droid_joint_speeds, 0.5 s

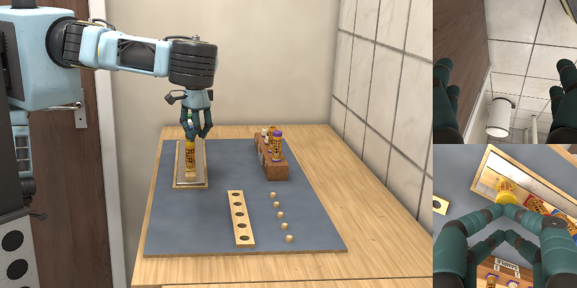R joints 74 81 -83 130 82 -85 -26, 360 -290 1046, 0 0 -100, 25 97 0, 0, tips 18 -8 130, 19 5 129, -19 6 130, -19 -6 130. L joints 23 31 -128 62 -156 38 -31, 73 337 585, -11 29 -95, -68 -72 -14, 112, tips 19 66 131, 19 -66 131, -19 -66 131, -19 66 131. Torso joints 827. Base. Camera -516 -1171 1463, 69 64 -34, 68 -74 0

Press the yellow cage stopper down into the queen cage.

[0.02, 0.00, 0.03, 0.01, 0.03, -0.03, 0.00, 0.96, 0.000, -0.019, 0.010, 0.000, 0.031, 0.016, 0.000, 0.035, 0.017, 0.000, -0.033, 0.016, 0.00, 0.00, 0.00, -0.01, 0.00, 0.00, 0.00, 0.00, 0.000, 0.000, 0.000, 0.000, 0.000, 0.000, 0.000, 0.000, 0.000, 0.000, 0.000, 0.000, 0.001, 0.000, 0.000, 0.000]
